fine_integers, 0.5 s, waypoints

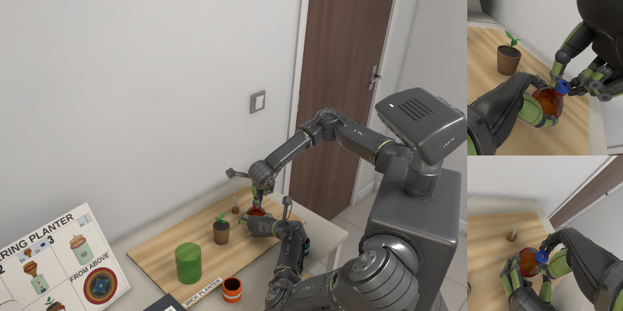R 500 -230 110, 1 -1 -100, 31 -95 1, 24, tips 14 26 124, 25 65 125, 6 64 125, -10 40 59, -21 41 54. L 499 -222 46, 45 -77 -46, -86 -51 2, 69, tips 17 -6 124, 24 -87 126, 6 -94 125, -10 -43 55, -22 -42 51. Base. Camera 58 806 982, 40 -76 -52, -88 -47 1
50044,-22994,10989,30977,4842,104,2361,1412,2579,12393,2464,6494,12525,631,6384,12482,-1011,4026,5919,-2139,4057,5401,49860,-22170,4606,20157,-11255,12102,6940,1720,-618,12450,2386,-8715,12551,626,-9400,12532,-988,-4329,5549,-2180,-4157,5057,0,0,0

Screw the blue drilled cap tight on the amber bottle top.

50169,-22744,11045,29756,-9808,-40,848,1818,4289,11993,2291,5608,12264,575,5646,12212,-979,4136,5701,-2152,4194,5136,49850,-22182,4555,20168,-11280,12123,5491,1460,-1672,12434,2356,-8365,12562,603,-8621,12497,-1000,-4356,5529,-2107,-4075,5115,-1,1,2
